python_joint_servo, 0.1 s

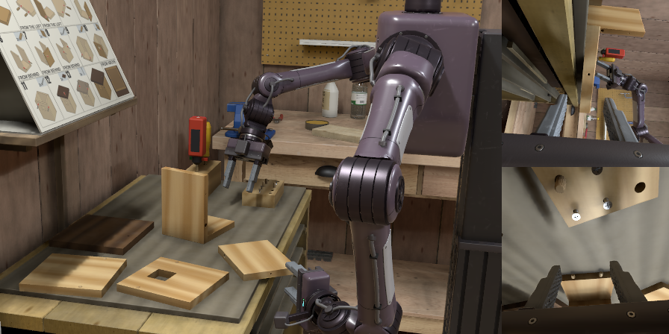R joints 56 66 -71 99 -58 6 44, 482 -233 82, 14 48 -87, -96 28 0, 60. L joints 20 62 -114 91 66 40 143, 269 175 18, 56 -83 0, 0 0 100, 46. Torso joints 779. Base. Camera 81 1446 595, 21 -94 -26, -98 -22 2
right.servo_j([0.969, 1.156, -1.232, 1.728, -1.021, 0.111, 0.762])
right.gripper.move(0.060)
left.servo_j([0.341, 1.090, -1.983, 1.596, 1.158, 0.694, 2.502])
left.gripper.move(0.046)
torso.move(0.779)
base.move(0.000, 0.000, 0.000)

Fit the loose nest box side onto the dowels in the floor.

left.servo_j([0.348, 1.087, -1.984, 1.605, 1.147, 0.686, 2.491])
